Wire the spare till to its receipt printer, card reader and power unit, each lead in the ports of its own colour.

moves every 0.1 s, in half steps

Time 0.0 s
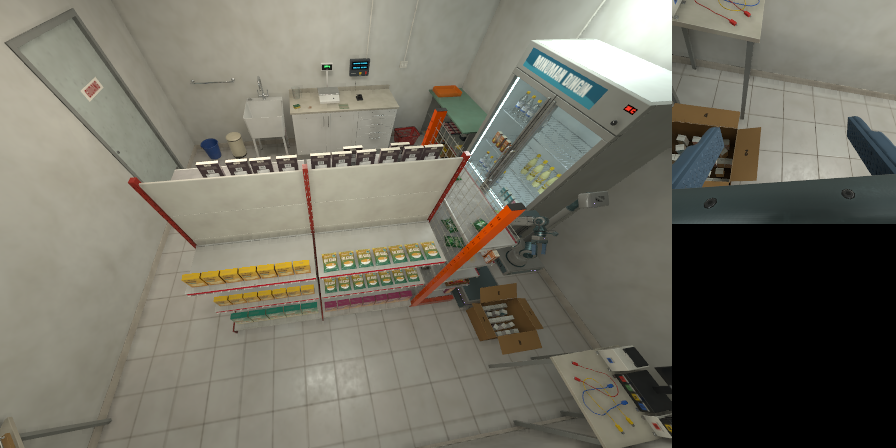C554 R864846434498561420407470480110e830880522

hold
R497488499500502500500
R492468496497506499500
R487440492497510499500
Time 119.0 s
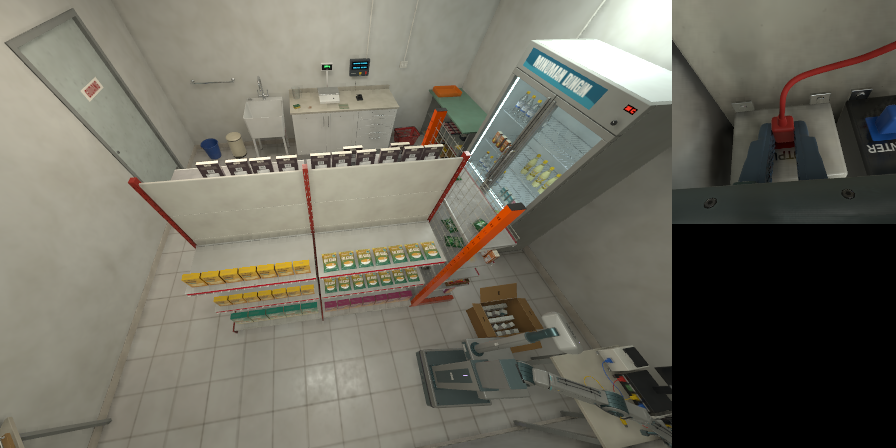C554 R988941194561579509487498599017e876874228

hold
hold
hold
hold
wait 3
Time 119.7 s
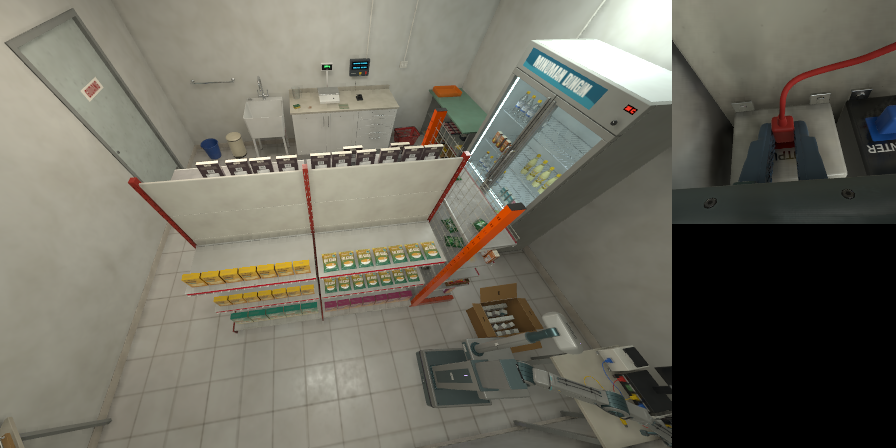C554 R988941194561578509487499599017e876874227

R500504500
R496504501
R494504500
hold
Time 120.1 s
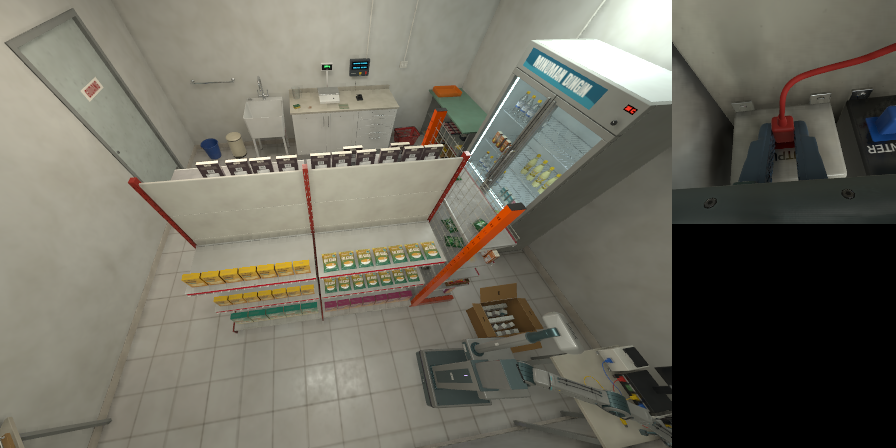C554 R988941194562578509487499599017e875872228

hold
R500500500500500500500
hold
hold
hold
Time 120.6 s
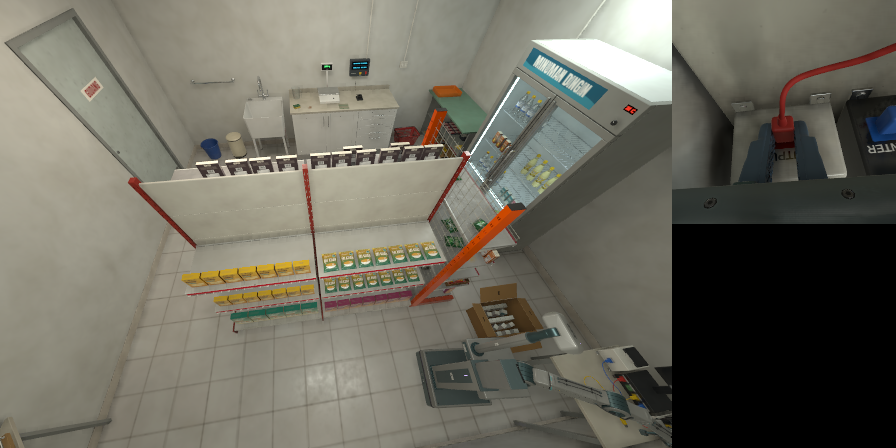C554 R988941194562578509487499599017e875872227

R498500501500500500517
hold
R500498500
hold
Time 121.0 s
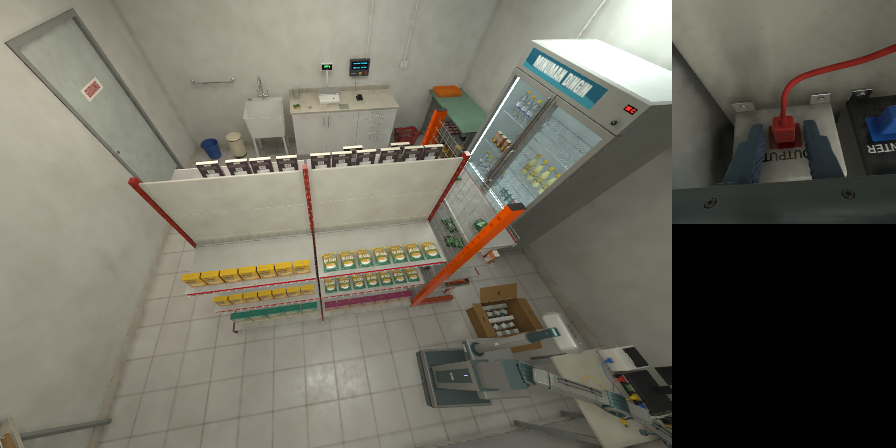C554 R988940194563578509487499599034e875872227

R500498500
R487486500501500502500
R472466503501504502500
R459450509500520500500
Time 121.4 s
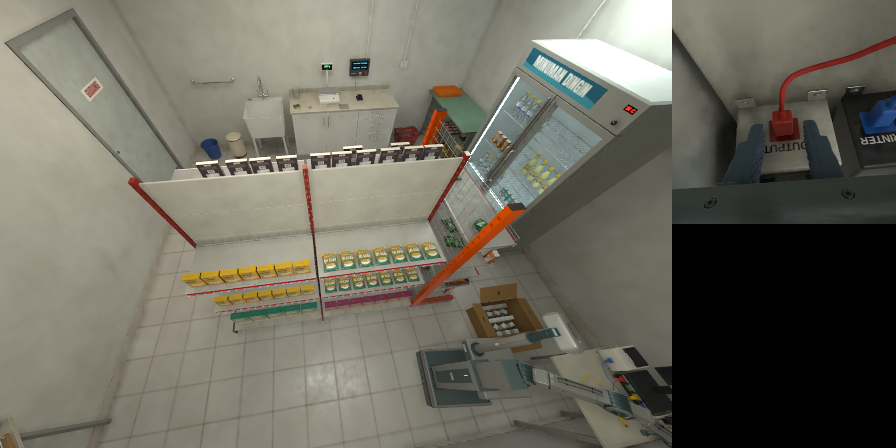C554 R985936194562578508489499599034e874868228

R451448518499538496500
R450460522499552496500
R452472520499558496500
R457484518497560497500
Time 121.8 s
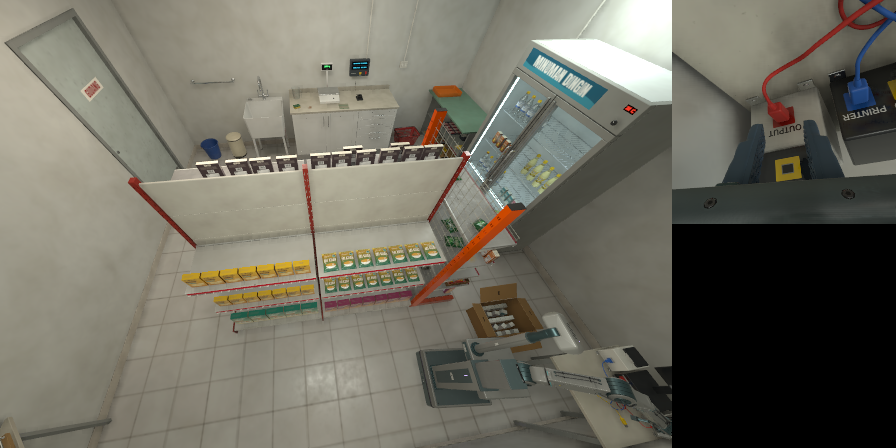C554 R975929198564576485524499597034e867849242

R459490517497562497500
R459494515497562497500
R458496513497564497500
R458498513495564497500
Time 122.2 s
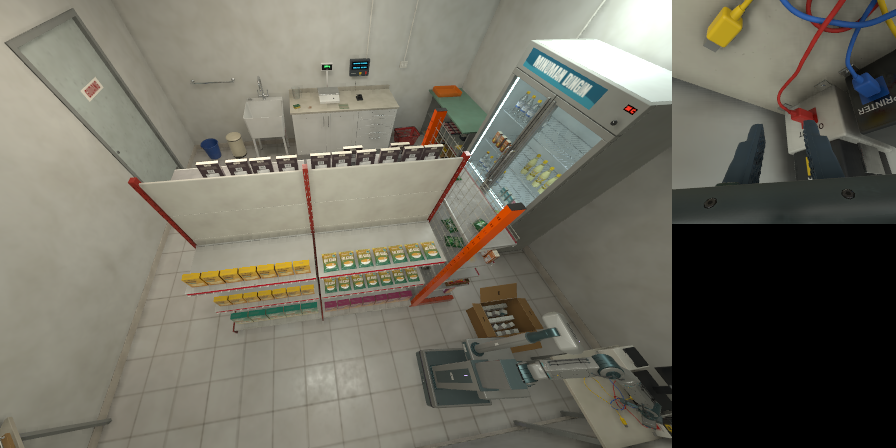C554 R967927201554574459562498578034e868847268

R461500517493562498500e527584655
R459502517493562498500e526602639
R460504519493562498500
R458508520494562500500
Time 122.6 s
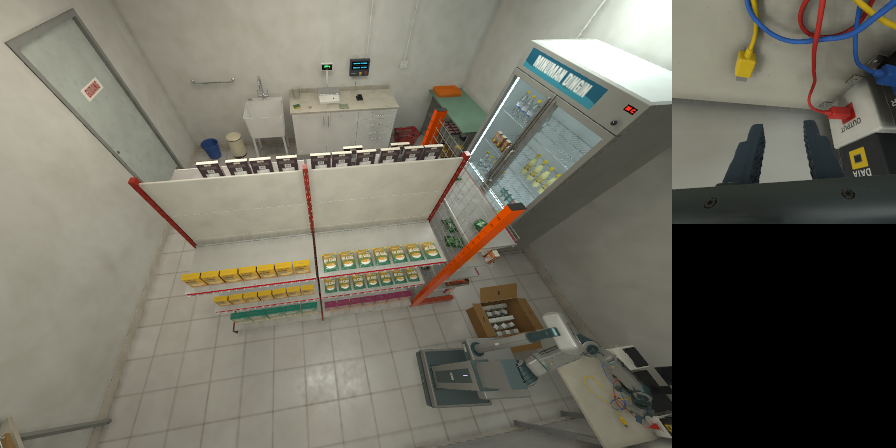C554 R959928205534571438588499547034e872864295

R459514522492562501500
R460522519492556501500
R466528517494548500500
R473534509496532501500
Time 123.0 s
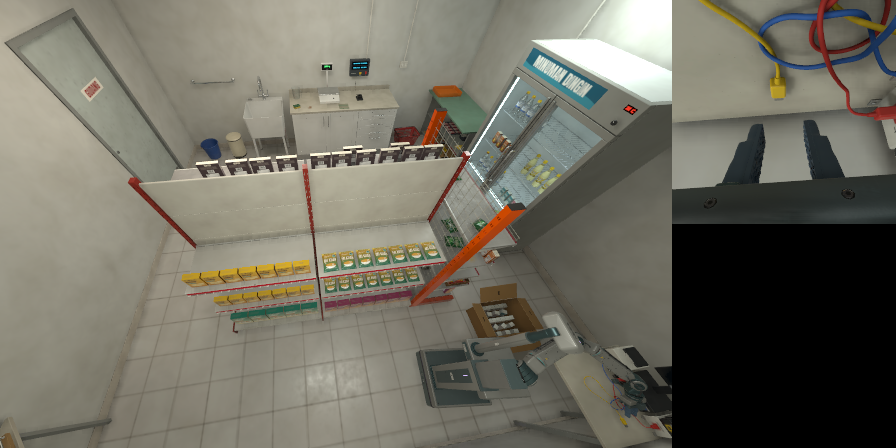C554 R951932209509568427599500513034e875883304

R482538502498516501500
R491530499500506500500
hold
hold
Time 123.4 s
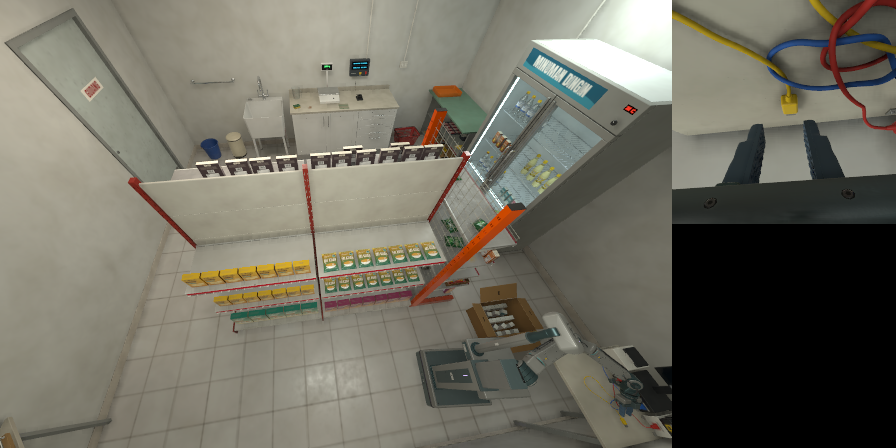C554 R950937209506568427600500508034e876887305

hold
R506512479500498500500
R512526460
R515536455498498501500
R510534467
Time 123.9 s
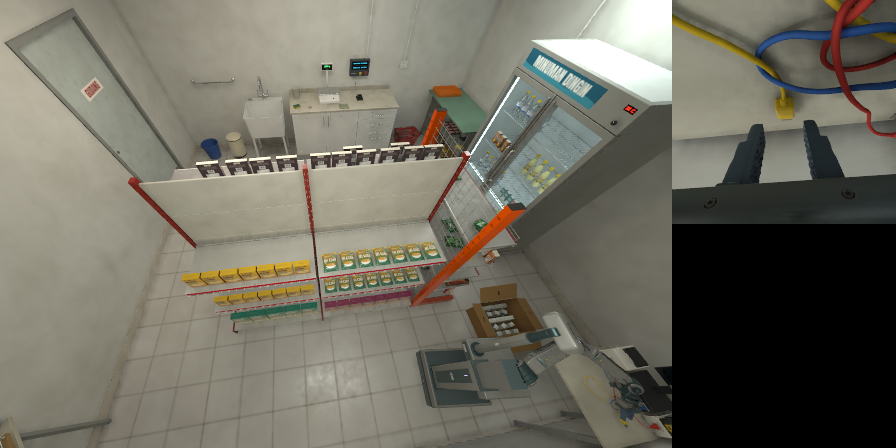C554 R951941203507568427600500509034e879890300

R506530479e508526487
R501524485500498500500
R502514493
hold
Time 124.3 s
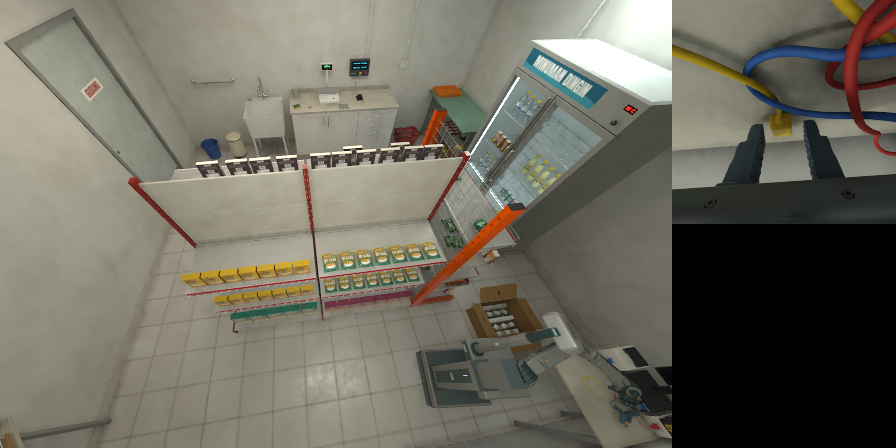C554 R952946200507567426599500510034e880894298

R500502500
R499500498500500500466
hold
hold
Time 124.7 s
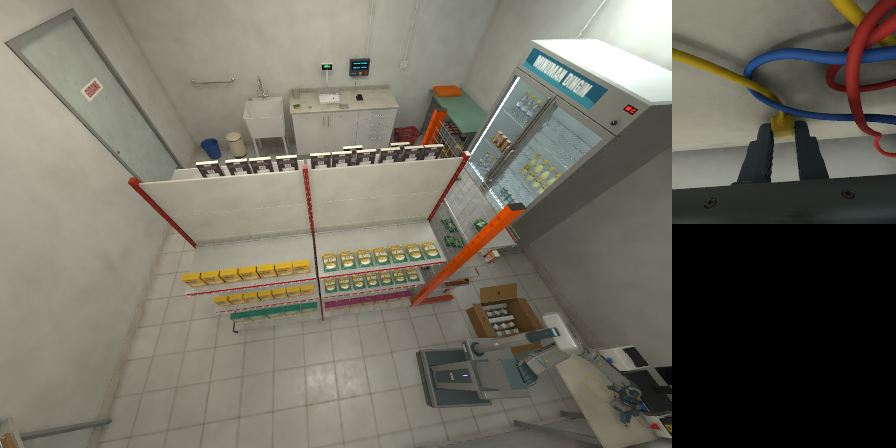C554 R952946200507567426599500510017e880894298

hold
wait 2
R502476499
R503450497500494500500
R510430491500478500500
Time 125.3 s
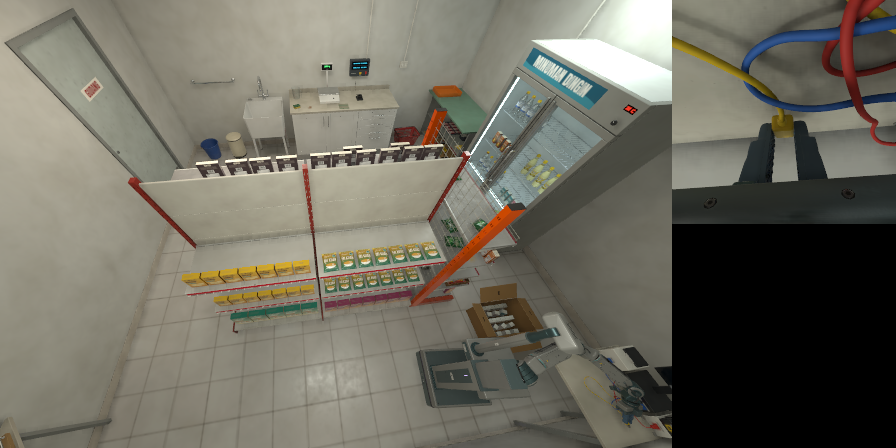C554 R953942199508567427599500511017e880891298

R515430487500460500500
R521438487502446499500
R524452488502440499500
R524464488501440497500
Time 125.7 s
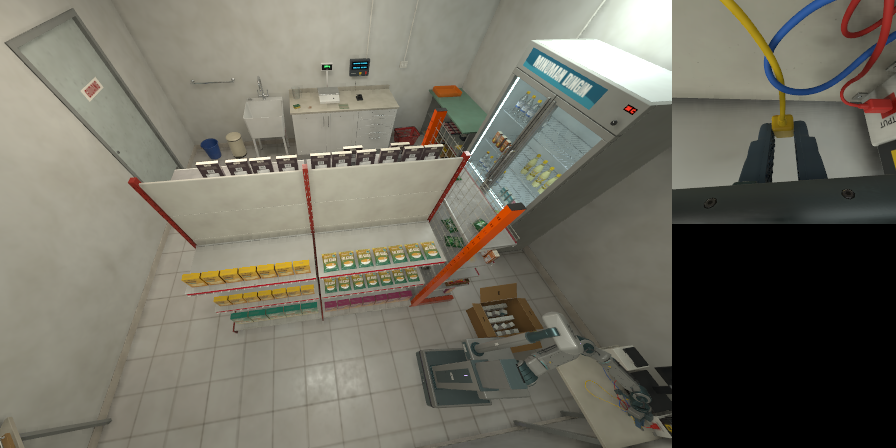C554 R956929197531568433590500543017e875870295

R524472490499440498500
R523474495500438500500
R524474496500438500500
R524476496502440499500e439406335
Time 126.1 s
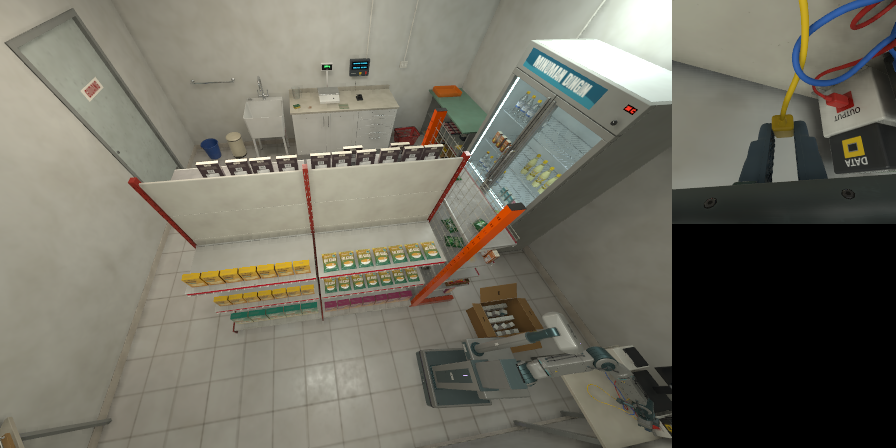C554 R961924195555567451566500575017e866845272

R523480499501442497500e441436334
R523482501501442497500
R525484498501442497500
R526488496502442499500
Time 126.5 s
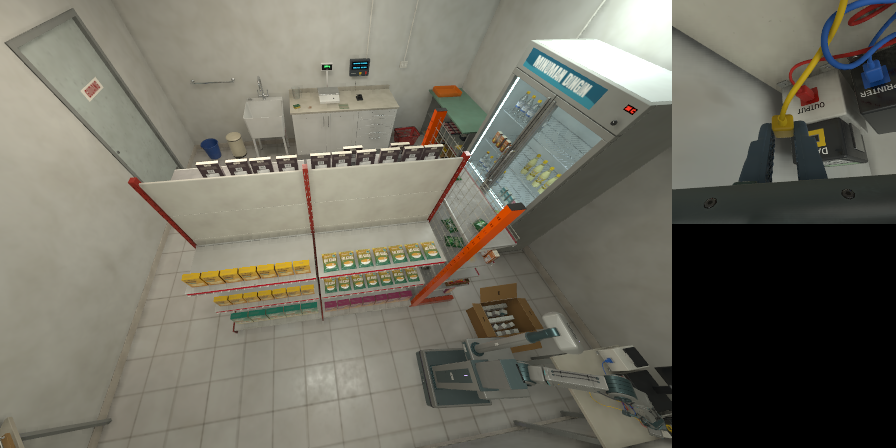C554 R965921194570567475534500594017e855836241

R528494497502440499500
R531502498502444499500
R534510495502450499500
R534522495502464499500
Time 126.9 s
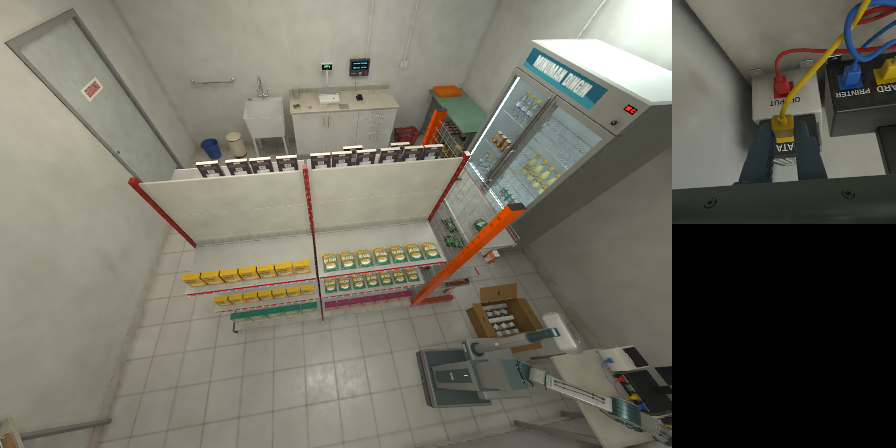C554 R971920193574567502497500600017e853843221

R533530498502480499500
R525526500
R513514502500498500500
hold
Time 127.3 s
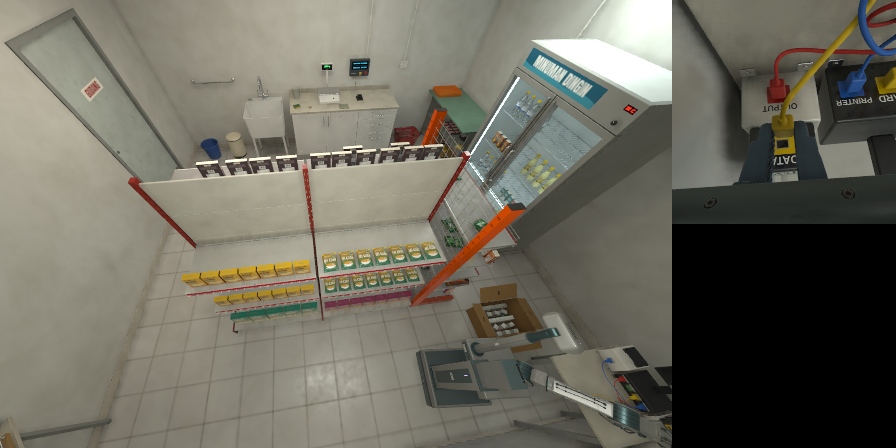C554 R976925193574567509488500599017e857851217

hold
hold
R512498498
R524494496
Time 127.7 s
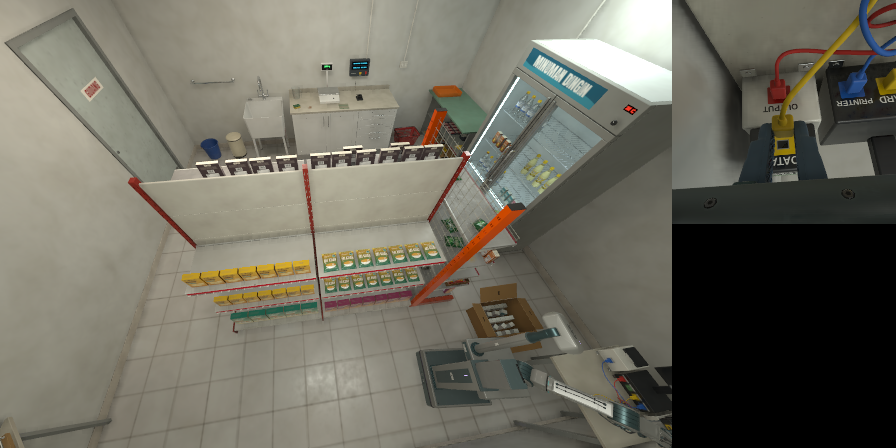C554 R977924193574566509488500599017e857851217

R530496497
R527496498
R521498500
R517498501
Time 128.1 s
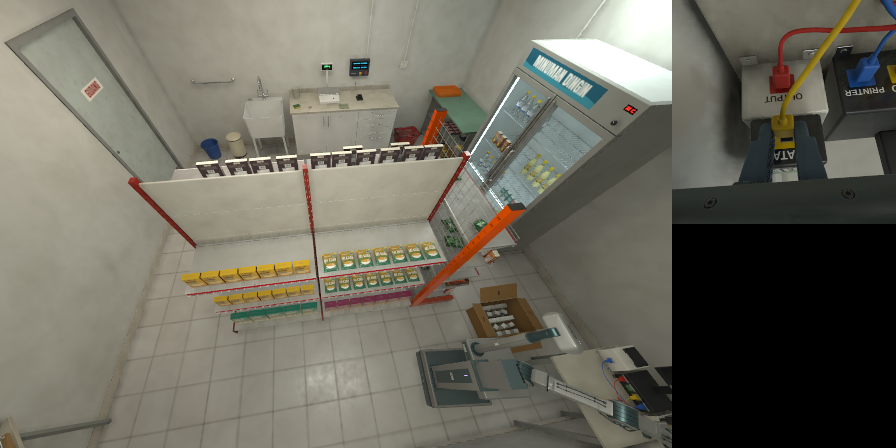C554 R982924192574567509488500599017e861855218

hold
hold
R499498498
hold
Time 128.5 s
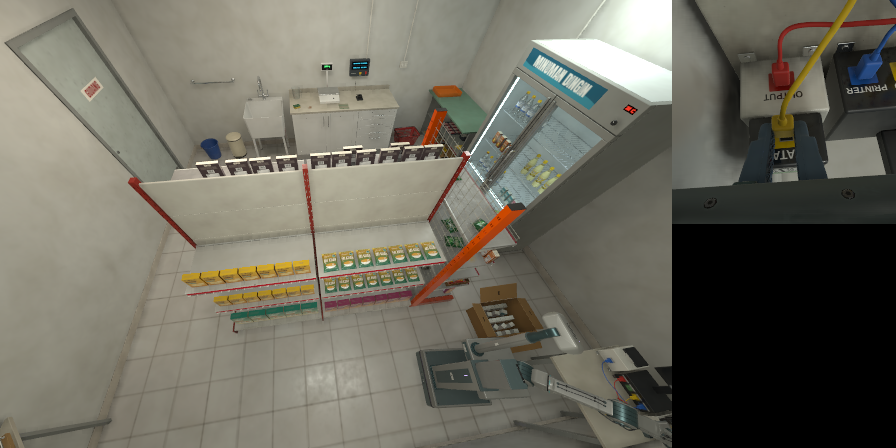C554 R983924193574567509488500599017e862856219

hold
hold
R503498501
R505496503
R508496504
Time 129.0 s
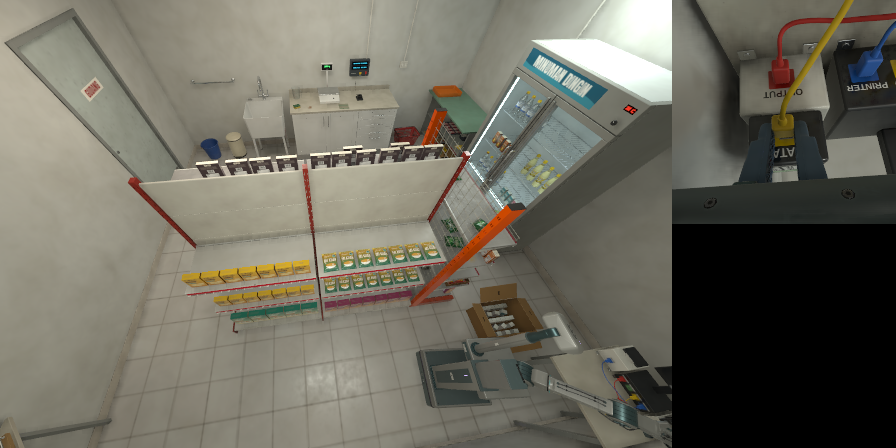C554 R984923193574566509488500599017e863856219

R509498503
R511500503
R513500502
R515498501
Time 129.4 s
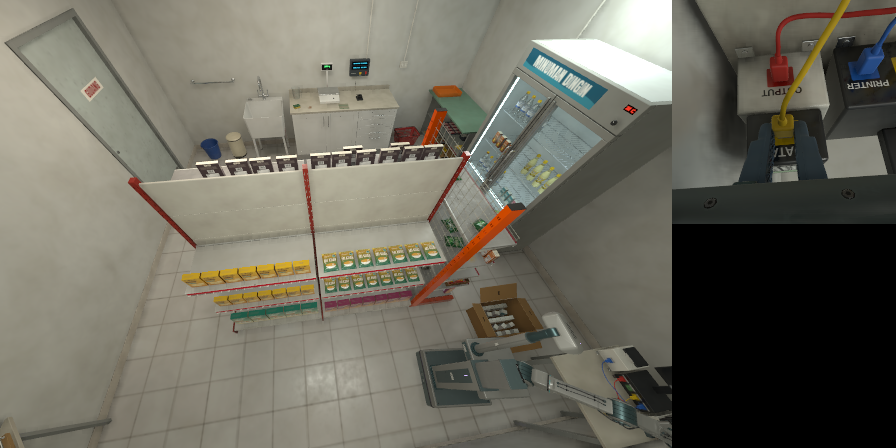C554 R985923193573567510487500599017e864858220

R519500500
R521500502
R522500503
R526500502
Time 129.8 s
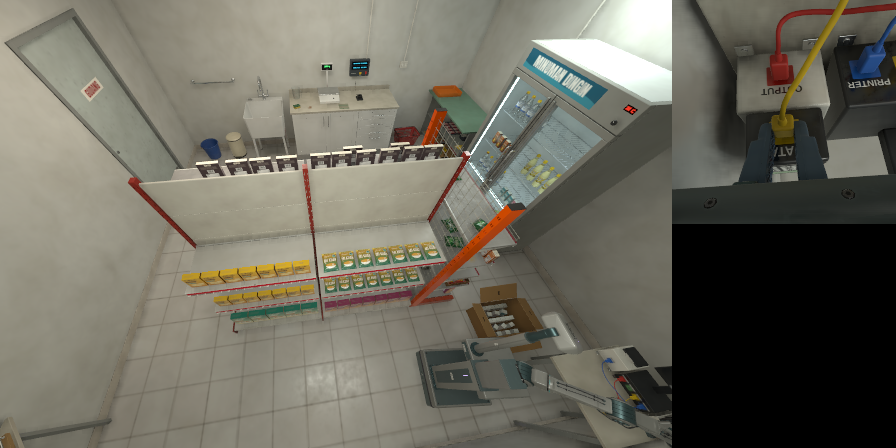C554 R986923193573568510487500599017e866860220

R530500503
R504504501499500498500 B500500500
R504502501
hold
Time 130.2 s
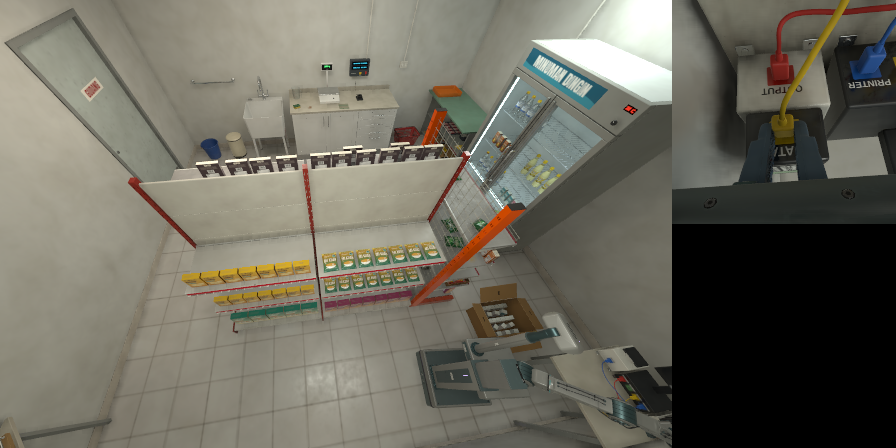C554 R986923193573568510487500599017e865859220

hold
hold
hold
R505500503501502496500
hold
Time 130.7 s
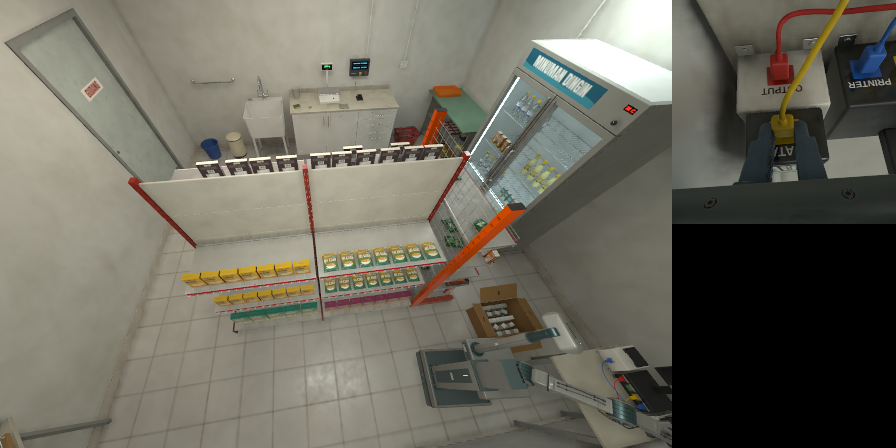C554 R986923193574567509488500599017e865859220

hold
R504498501500500500500
hold
hold
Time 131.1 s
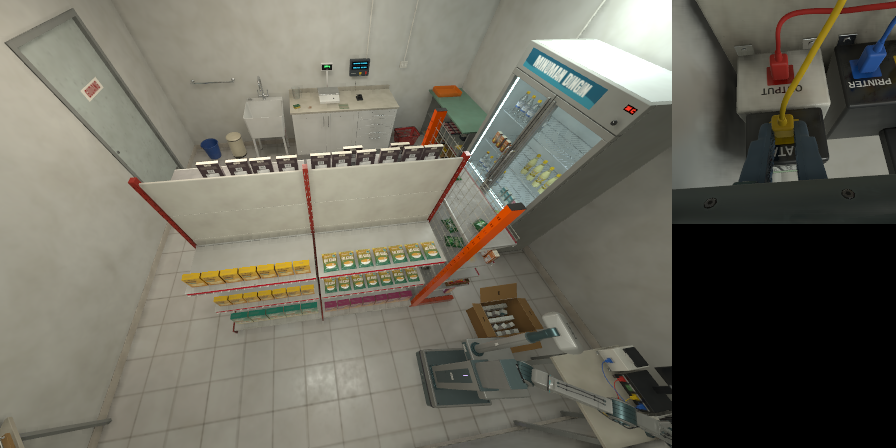C554 R986923193574567509488500599017e865859220

hold
R509500501
R513500502
R520500502
R524500503501500496500
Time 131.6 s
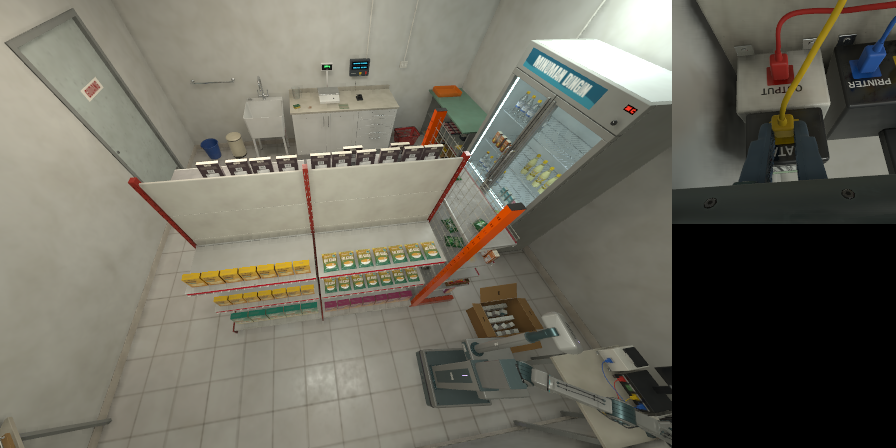C554 R986923193573568510487500599017e865860220

R528500502
R530500503500502494500
R535500504
R541500504
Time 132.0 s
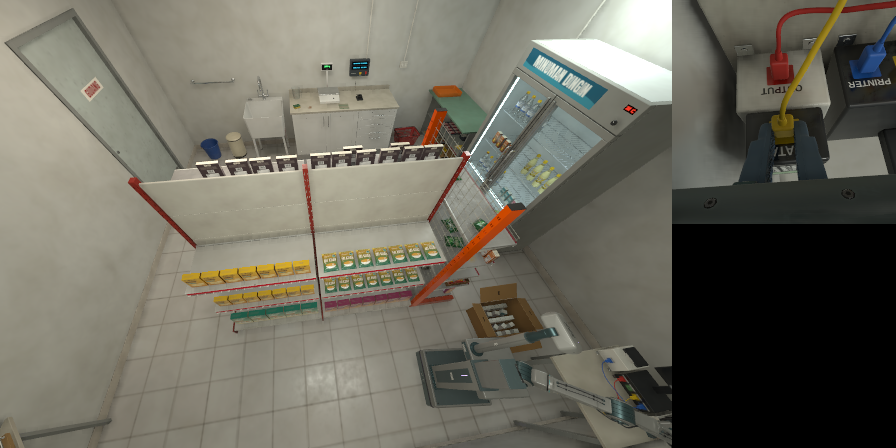C554 R987923193572568510487500599017e866861221

R545500504
R548500506
R506506498500500500500 B500500500
hold
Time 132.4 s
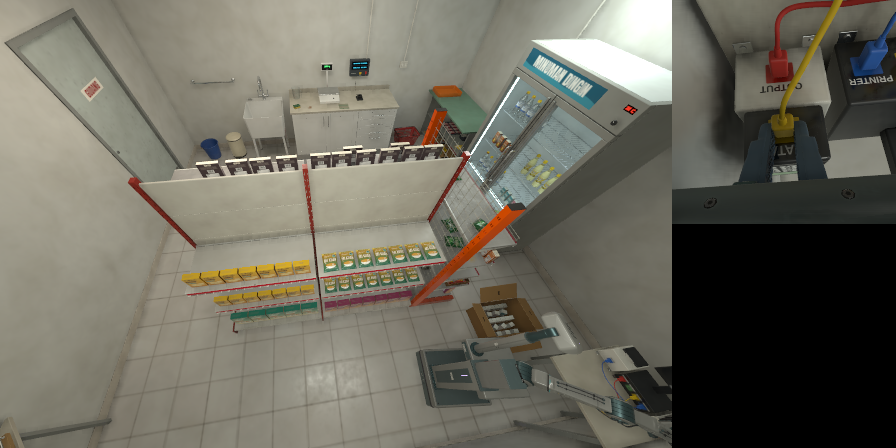C554 R988923193572569510487499599017e867862221

hold
hold
R506506500
hold
hold
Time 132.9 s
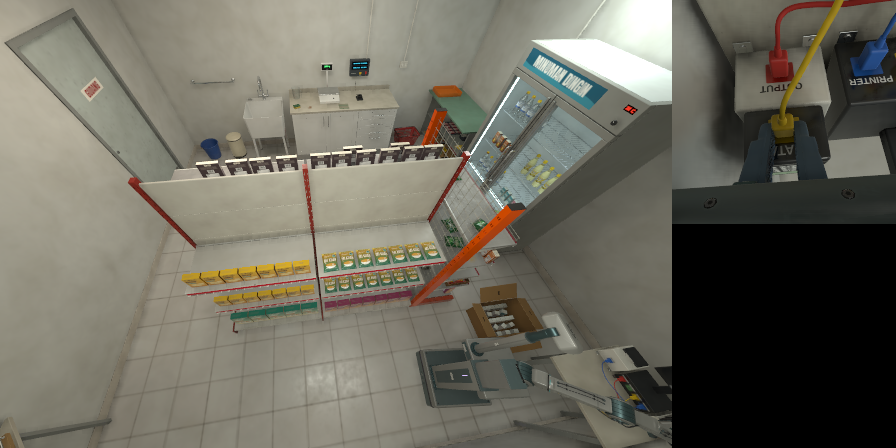C554 R988923193572568510487499599017e867861221

hold
hold
hold
R501506497
R497506499
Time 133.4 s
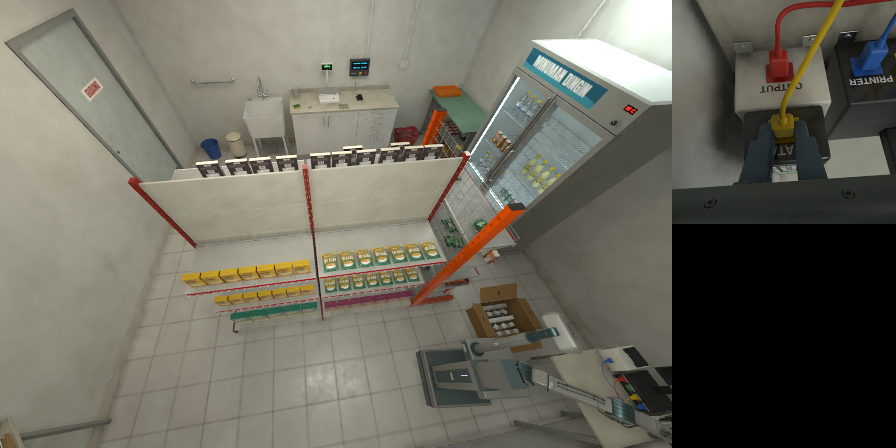C554 R988923193572568510487499599017e867861221

R496506499
hold
hold
R500500500500500500500
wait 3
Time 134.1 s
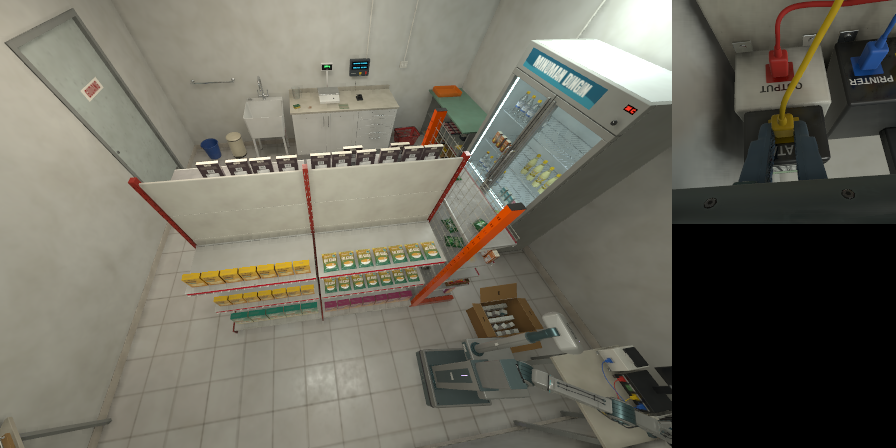C554 R988923193573568510487500599017e866861220

R499500498500500500517
hold
hold
hold
R499498503
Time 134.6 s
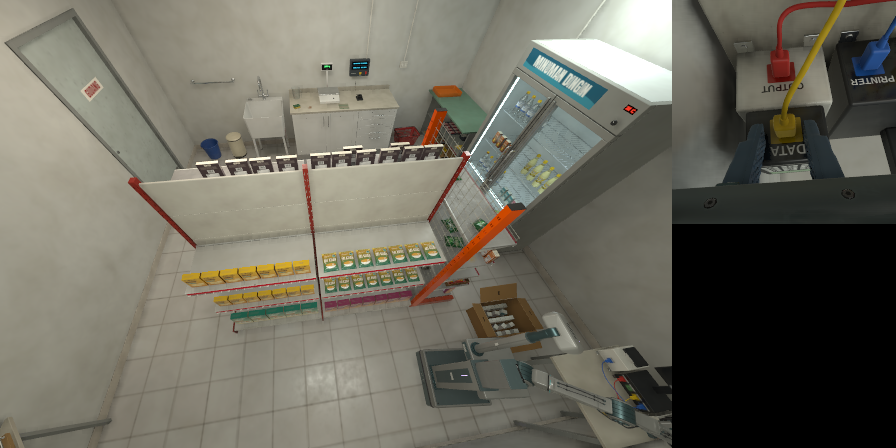C554 R988923193573568510487500599034e866861220

R490484501499500503500
R475466502
R456442508
R439428520501500502540
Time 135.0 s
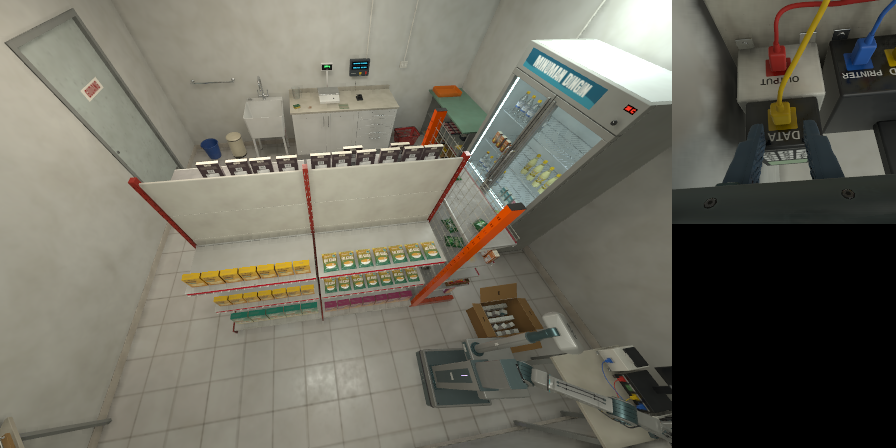C554 R983918194572568510487500599034e862854221

R424422533501500502540
R415428542500500500540
R410438548500498500540
R411448550500498500540
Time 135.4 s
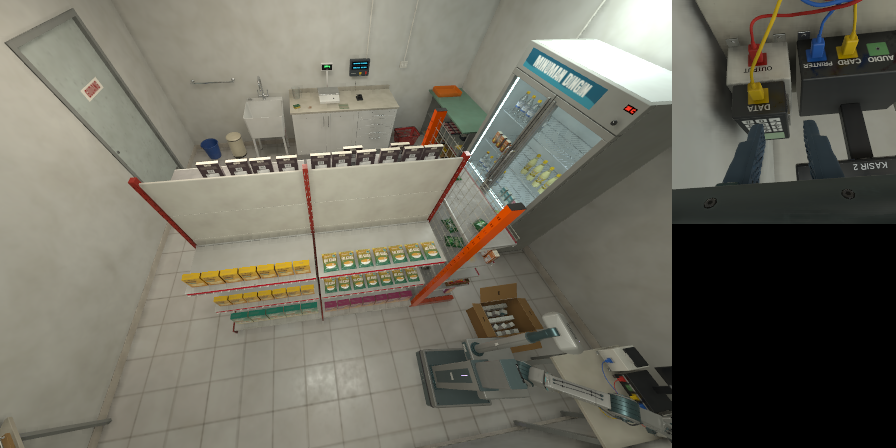C554 R967903201572568510487500599034e847835226

R425460547501500502540
R441472538501500502517
R467486521
R485496507
